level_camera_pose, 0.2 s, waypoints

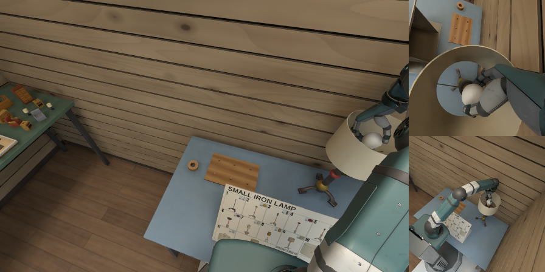R 584 526 416, 35 80 -49, -46 60 65, 51, tips 15 12 124, 24 77 125, 6 78 125. Base. Camera 1692, 0 78 63, 100 0 0
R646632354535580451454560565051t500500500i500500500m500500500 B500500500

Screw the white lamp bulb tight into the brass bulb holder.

R647632354513580441483560578036t501517498i499491499m500491498
